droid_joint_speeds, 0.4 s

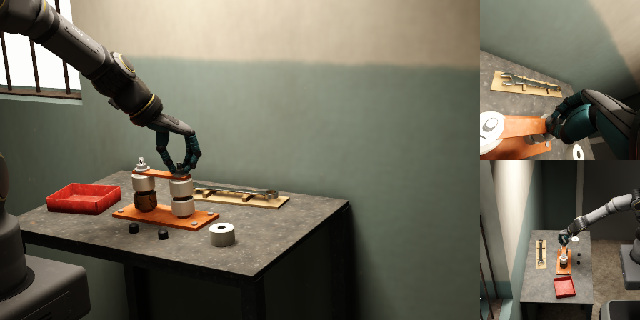R joints -33 16 -33 115 -35 30 73, 503 -42 906, -1 0 -100, 74 -67 -1, 9, tips 15 29 103, 20 50 104, 5 51 105. Torso joints 493. Base. Camera -609 -860 1319, 82 50 -28, 51 -86 -6

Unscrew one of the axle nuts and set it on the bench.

[1.46, -0.13, 1.22, 0.08, 1.60, -0.38, -2.75, 1.00, -0.003, 0.001, 0.000, 0.000, 0.000, 0.000, 0.000, 0.000, 0.000, 0.000, 0.000, 0.000, 0.000]
